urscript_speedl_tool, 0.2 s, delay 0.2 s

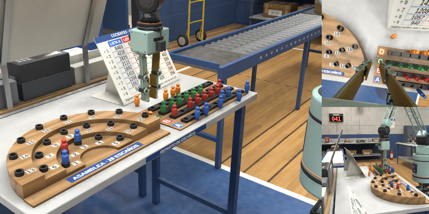R -42 536 1407, -2 100 -1, 64 2 77, 34. Base. Camera 1487, 0 39 92, 100 0 0

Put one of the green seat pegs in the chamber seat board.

speedl(in_tool([-0.007, 0.100, 0.038, 0.00, 0.00, 0.00]), a=5)
rq_move(206)
set_base([0.000, 0.000, 0.00])
